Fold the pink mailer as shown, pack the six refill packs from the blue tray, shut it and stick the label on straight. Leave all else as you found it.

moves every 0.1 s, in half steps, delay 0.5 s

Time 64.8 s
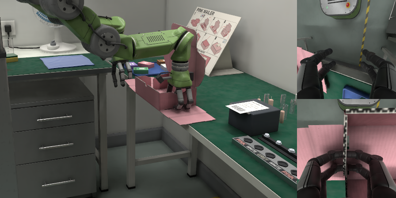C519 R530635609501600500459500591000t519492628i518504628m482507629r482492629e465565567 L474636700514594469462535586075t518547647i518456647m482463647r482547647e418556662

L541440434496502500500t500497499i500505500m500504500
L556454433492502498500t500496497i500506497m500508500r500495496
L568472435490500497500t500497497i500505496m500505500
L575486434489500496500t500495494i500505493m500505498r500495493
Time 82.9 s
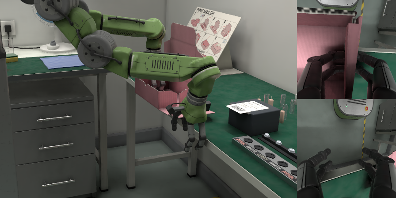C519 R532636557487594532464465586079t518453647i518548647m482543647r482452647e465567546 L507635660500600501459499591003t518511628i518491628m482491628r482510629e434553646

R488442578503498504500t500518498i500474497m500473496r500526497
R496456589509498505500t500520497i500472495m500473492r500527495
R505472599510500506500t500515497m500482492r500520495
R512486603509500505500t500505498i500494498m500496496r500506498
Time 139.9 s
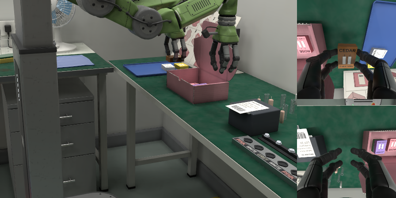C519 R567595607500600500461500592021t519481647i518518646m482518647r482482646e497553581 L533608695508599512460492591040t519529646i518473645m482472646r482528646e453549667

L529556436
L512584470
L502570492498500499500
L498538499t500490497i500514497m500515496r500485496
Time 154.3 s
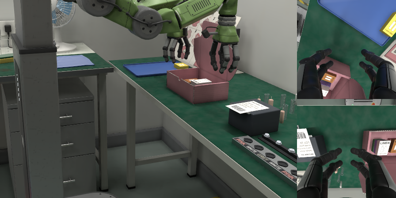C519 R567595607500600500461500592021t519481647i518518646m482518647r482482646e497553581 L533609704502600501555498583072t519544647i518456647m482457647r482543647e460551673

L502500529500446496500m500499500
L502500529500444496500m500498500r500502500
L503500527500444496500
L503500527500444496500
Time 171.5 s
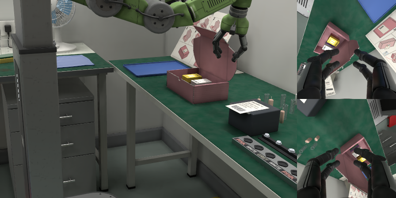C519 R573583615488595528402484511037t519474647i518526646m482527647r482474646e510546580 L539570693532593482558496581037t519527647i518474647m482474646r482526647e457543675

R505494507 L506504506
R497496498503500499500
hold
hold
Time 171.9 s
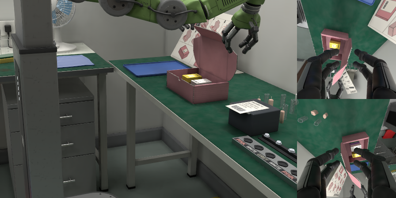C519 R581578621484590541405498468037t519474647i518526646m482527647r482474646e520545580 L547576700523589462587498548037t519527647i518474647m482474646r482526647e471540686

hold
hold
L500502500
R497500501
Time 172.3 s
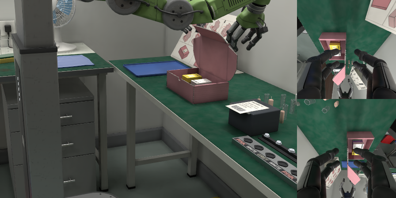C519 R583577623484588545408503460037t519474647i518526646m482527647r482474646e521545580 L549577702521588458592497540037t519527647i518474647m482474646r482526647e472539688

hold
hold
hold
hold
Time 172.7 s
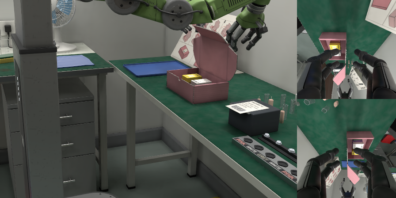C519 R584577623484588545408503460037t519474647i518526646m482527647r482474646e521545580 L549577702521588458592497540037t519527647i518474647m482474646r482526647e472539688

R496514507t500506500i500495500m500494500r500505500 L502516492t500495500i500505500m500505500r500494500
R491530516i500489500m500489500r500510500 L507532483t500489500i500510500m500510500r500490500
R488538518498500499500t500506500i500490500m500495500r500506500 L507538479t500497499i500505499m500505499r500495499
R489538517t500506500i500495500m500494500r500505500 L506536481t500499500i500501500m500501500r500499500
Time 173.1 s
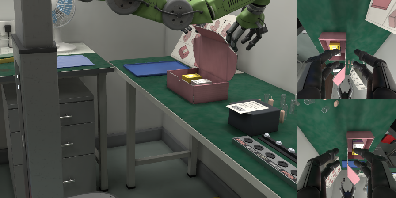C519 R583577623484588545408503460037t519474647i518526646m482527647r482474646e521545580 L549577702521588458592497540037t519527647i518474647m482474646r482526647e472540688

R490536517t500503499i500498499m500497499r500502499 L504536480501502498500t500497500i500504500m500503500r500497500
R490534517t500506498i500494498m500491497r500508498 L506534481t500496499i500505499m500505499r500495499
R492520510t500505500i500496500m500496500r500504500 L502522488t500499500i500501500m500501500r500498500
R496506503m500497501r500503501 L500506496t500496500i500504500m500504500r500496500
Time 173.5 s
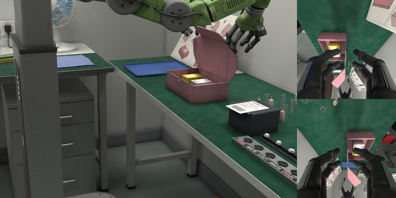C519 R583582625484588544408503460025t519479647i518520647m482520647r482480647e520549582 L551582700521588458592497540024t519520647i518479647m482480647r482520647e472543686

Rt500503501i500498501m500498501r500502501 Lt500497501m500503501r500497501
Rt500505500i500496500m500496500r500504500 Lt500496500r500496500
Rt500505500i500496500m500495500r500505500 Lt500496500i500504500m500504500r500495500
Rt500505500i500496500m500495500r500504500 Lt500495500i500504500m500505500r500495500
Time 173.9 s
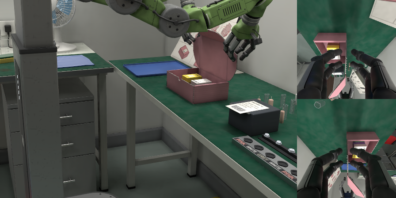C519 R581590629484588544408503460014t519485646i518514645m482514645r482485645e518552583 L552590696521588458592497539018t519517646i518483646m482483646r482516646e472546685

Rt500505500i500496500m500495500r500504500 Li500504500m500505500r500495500
Rt500501500i500495500m500499500r500505500 Lt500496500i500504500m500505500r500495500
Ri500501500r500505500 Lt500496500i500504500m500505500r500495500
Rt500505498i500494497m500493497r500505498 Lt500496500i500505500m500505500r500499500
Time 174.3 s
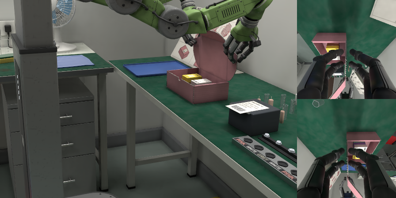C519 R581590629484588544408503460005t519490647i518511646m482511646r482488646e518552583 L552590696521588458592496539012t519514646i518486646m482486647r482513647e472546684

Rt500510495i500489494m500487494r500510494 Lt500499500i500501500m500502499r500498499
Rt500512494i500484492m500483492r500513492 Lt500496498i500507497m500508496r500492496
Lt500492496i500512494m500513493r500486493
R497498498500504500500i500485493m500485493 L497500498500496500500t500490495i500514493m500516492r500484492
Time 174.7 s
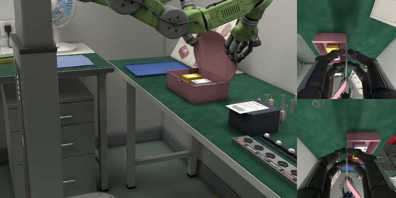C519 R581590629484588544408503460000t519493647i518509647m482509647r482492647e518552583 L552590696521588458592496539002t519509646i518490646m482491647r482508647e472546685

R489498496500522500500r500513494 L490498494500478500500
R481498494500542500500 L483498490500458500500
R474498493503552499500 L478498486498446499500
R473498494504556497500 L477500483499444497500r500485493
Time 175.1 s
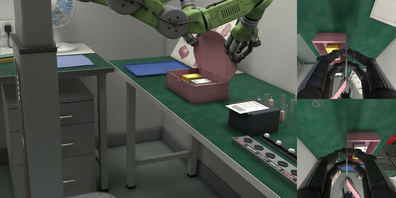C519 R581590629484588544408503460000t519494646i518508646m482507646r482493646e518552583 L552590696521588458592496539000t519507647i518492647m482492647r482507647e472546685

R473500499504556497500 L480500482498446495500
R474502502505554498500 L483502481498446495500
R474502502505554498500 L485502478498446495500
R473502503505554498500 L486502476497446494500
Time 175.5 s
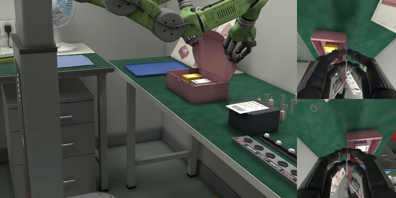C519 R579590629493588546402503480000t519494646i518508646m482507646r482493646e509558580 L551590695529588463582496557000t519507646i518493646m482493646r482507646e464551680

R471504507509554496500 L484504475498446492500
R471506507510554494500 L485506473499448490500
R468508508512552491500 L483508472499448486500
R467512507514550487500 L484512471499448481500
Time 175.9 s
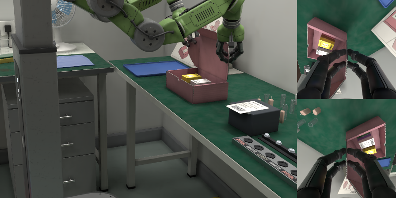C519 R574590628514587547402505520000t519494647i518507646m482507646r482493646e494564578 L547590692544587478552495585000t519507646i518493646m482492646r482506646e451556671

R467514507518550485500 L483514470499450477500
R467516507519548483500i500487494 L482516470500452475500
R467520507522546480500 L482520471500454470500
R466524504526542478500 L482524471501458466500
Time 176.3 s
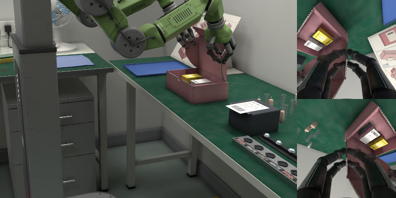C519 R569591629535584542418506557000t519494646i518507646m482507646r482493646e479568575 L544591687555584497515494599000t519507646i518493646m482493646r482506646e438560664

R466532499528534470500 L478532474503468458500
R466540495528524463500 L475540479507476454500
R470542492524512461500 L473542483514488455500i500511495r500487494
R475544491520504461500 L477544487516496459500
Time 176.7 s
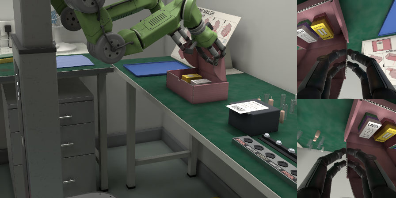C519 R563593630558574534445505583000t519494646i518508646m482507646r482493646e464571566 L541593682565574519478494597000t519507646i518493646m482492647r482506646e423562661

R481536494516498468500t500506497i500493497m500491496r500507497 L483536489514502467500
R488522498t500501500i500499500m500499500r500501500 L490522492
R496508500503498495500t500499500i500501500m500501500r500499500
Rt500499500i500501500m500502500r500499500 L500502500
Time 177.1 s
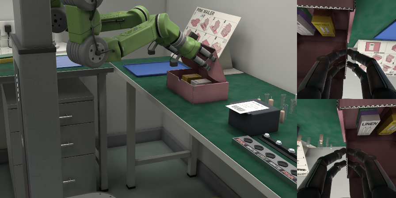C519 R556599630580551531465498594000t519494646i518508646m482508647r482494646e453570552 L536599678578551537456502590000t519507646i518493646m482492647r482505646e410565665

Rt500498499i500502499m500503499r500499499
Rt500498499i500503500m500503500r500498499
Rt500492499i500508500m500507500r500493499
Rt500492500i500506501r500491500
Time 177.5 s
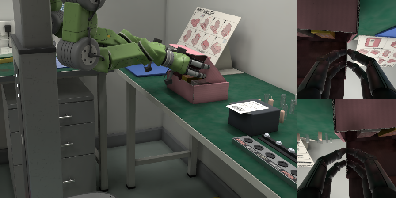C519 R553604629587533535464496593000t519493647i518508646m482508647r482492647e451570547 L533604676586533540457503590000t519507646i518493646m482493647r482506647e406567668

Rt500493500r500494501
Rt500498500
R487500486t500501500i500501500r500500501
R458502461r500501500
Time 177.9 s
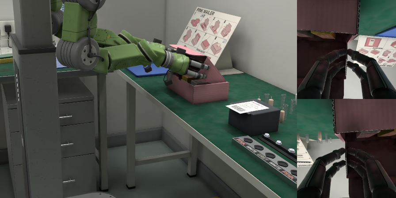C519 R553604629588533535464496593006t519489647i518511646m482511646r482490646e451570547 L533604676586533540457503590000t519507646i518493646m482493647r482506647e406567668

R452498434502502505500t500496500i500507500m500506500r500495500
R477486418504504514500t500495500
R499470424507508524500i500505500
R498456453510514540500t500493500i500507500m500508500r500493500
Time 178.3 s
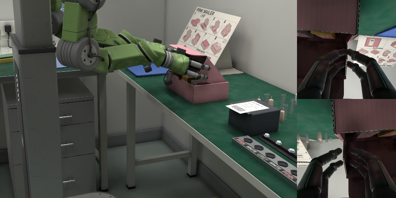C519 R553604629588533535464496593018t519482646i518516647m482516647r482482647e450570546 L533604676586533540457503590000t519507646i518493646m482493647r482506647e406567668

R493448484510518551500t500491500i500509500m500509500r500491500
R487450499511518559500t500493500
R486450501510522560500
R486450501506526558500
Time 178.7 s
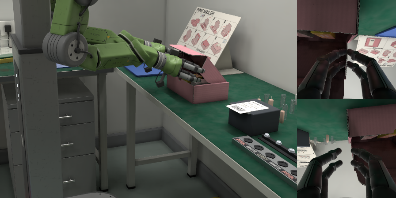C519 R546603614586539534466492594027t519479646i518521647m482521647r482479647e437562541 L533604676586533540457503590000t519507646i518493646m482493646r482507647e406567668

R488450505505530557500
R491454509504534555500
R497458519507540550500
R506468535512548536500
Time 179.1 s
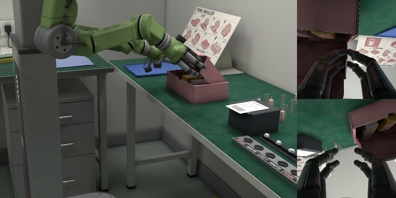C519 R544593610570565528485474596044t519470646i518530647m482529647r482470647e439562549 L533604676586533540457503590000t519507646i518493646m482493647r482506646e406567668

R512478552516556525500
R514486565520558518500
R515490568522558514500 Lt500490495r500486493
R515490568523558513500
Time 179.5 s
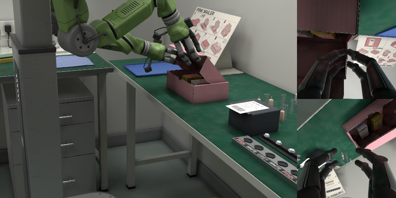C519 R540583612545587520518469593045t519470646i518531647m482530647r482469647e456560562 L533604676586533540457503590000t519507646i518493646m482493647r482506646e406567668

R512498564521556512500
R508522555517548510500
R504536539514534508500
R501524519508516502500
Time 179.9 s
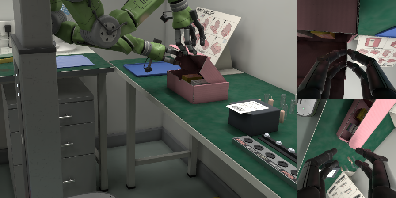C519 R543579623536592516558465573045t519470646i518531647m482530647r482469647e469556570 L533604676586533540457503590000t519507646i518493646m482493647r482506646e406567668

hold
R499502497
R499502497500500500500
hold
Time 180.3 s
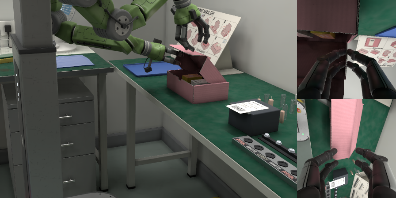C519 R545582636534593514583463541045t519470646i518531647m482530647r482469647e475554576 L533604676586533540457503590000t519507646i518493646m482492647r482506646e406567668

hold
hold
Rt500499501
R499500497
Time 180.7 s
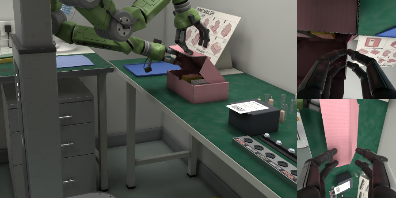C519 R545583637535593515585462537045t519470646i518531647m482530647r482470647e475554576 L533604676586533540457503590000t519507646i518493646m482492647r482506646e406567668

hold
hold
Rt499498500 Lt500491496i500510496m500513494r500488495
Lt500496498i500504498m500506498r500495498
Lt500501500i500499500m500499500r500501500
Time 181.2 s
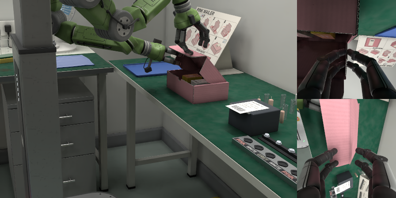C519 R545583637534593515585462537045t519470647i518531647m482530647r482470647e475554576 L533604676586533540457503590000t519507646i518493646m482492647r482506646e406567668

Lt500501500r500501500
Rt500498500 Lt500502500i500498500m500498500r500502500
Lt500502500i500498500m500498500r500502500
Lt500504500i500495500m500495500r500505500
Rt501499500 Lt500507500i500493501m500493500r500508500
Rt501499500 Lt500507500
Lt500504500m500497500r500504500
L497500498t500501500i500498500
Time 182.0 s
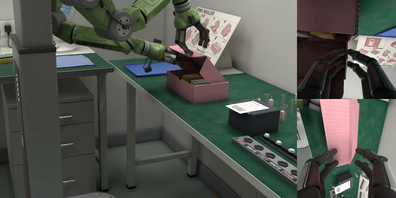C519 R545583637534593515585462537045t518470647i518531647m482530647r482470647e475554576 L533604676586533540457503590003t519510647i518491646m482490647r482509647e406567668

L465500497t500499500
L428500499t500501500i500497500m500498500r500502500
L424496529496500507500t500505500i500494500m500494500r500506500
L446492564492500518500t500501500i500499500m500499500r500501500
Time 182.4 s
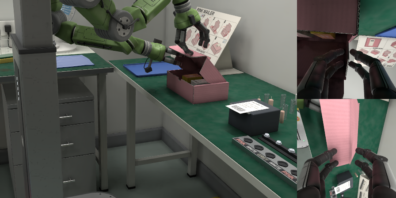C519 R545584637534593515585463537046t519469646i518531647m482530647r482470647e475554576 L533604676586533540457503590016t519517647i518485647m482484647r482516647e406567668

L482486570489500528500t500504500i500495500m500495500r500505500e486476422
L513486551488500534500t500508500i500491500m500491500r500509500
Rt499500500 L531488535486502538500t500514500i500485500m500485500r500515500
L540494536481504547500
